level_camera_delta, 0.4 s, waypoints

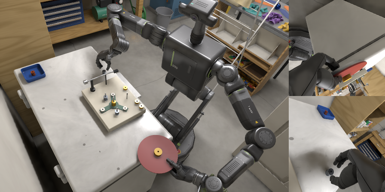R -159 855 952, 0 100 0, -92 0 39, 30, tips 15 24 125, 24 70 125, 6 69 125, -10 41 66, -21 39 59. L 203 900 387, -75 -24 62, 18 -97 -15, 10, tips 15 -35 124, 23 -60 125, 6 -60 125, -10 -43 56, -22 -41 51. Base. Camera 1756, 8 75 65, 99 -10 0

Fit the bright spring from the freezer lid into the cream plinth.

R499530498500500500499t500500500i500500500m500500500l500500500 L500498500501500501490t506455472i495531482m498526484r500500500l501501501
